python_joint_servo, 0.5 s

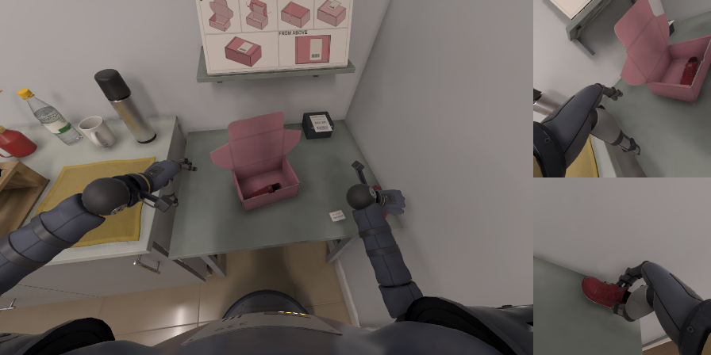R joints -2 16 -5 107 -39 -96 95, 439 -426 57, 24 -28 -93, -5 -96 28, 29, tips 15 23 124, 24 68 126, 6 66 125, -10 43 56, -22 41 51. L joints 11 63 -29 130 32 -52 38, 470 227 173, 22 -9 -97, -92 32 -24, 96, tips 15 13 123, 24 -106 124, 6 -106 125, -10 -40 66, -22 -39 60. Torso joints 770. Base. Head -3 54. Camera 123 -4 672, 59 -3 -81, -5 -100 0
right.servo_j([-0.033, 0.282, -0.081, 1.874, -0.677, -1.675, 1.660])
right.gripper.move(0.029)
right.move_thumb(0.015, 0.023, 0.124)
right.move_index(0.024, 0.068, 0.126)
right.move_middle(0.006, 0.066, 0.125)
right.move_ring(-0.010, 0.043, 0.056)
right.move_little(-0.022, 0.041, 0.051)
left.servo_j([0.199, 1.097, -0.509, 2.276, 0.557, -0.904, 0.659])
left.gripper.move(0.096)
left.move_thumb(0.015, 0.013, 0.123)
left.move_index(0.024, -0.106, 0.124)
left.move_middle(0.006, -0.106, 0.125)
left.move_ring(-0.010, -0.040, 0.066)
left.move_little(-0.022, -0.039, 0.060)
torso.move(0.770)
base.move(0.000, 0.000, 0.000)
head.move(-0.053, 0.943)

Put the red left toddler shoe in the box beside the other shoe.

right.servo_j([-0.055, 0.337, -0.130, 2.054, -0.587, -1.638, 1.479])
right.gripper.move(0.014)
right.move_thumb(0.017, 0.046, 0.118)
right.move_index(0.022, 0.055, 0.122)
right.move_middle(0.006, 0.056, 0.121)
right.move_little(-0.021, 0.041, 0.051)
left.servo_j([0.199, 1.097, -0.509, 2.276, 0.556, -0.904, 0.660])
left.move_index(0.024, -0.106, 0.125)
left.move_little(-0.021, -0.039, 0.059)
head.move(-0.054, 0.943)
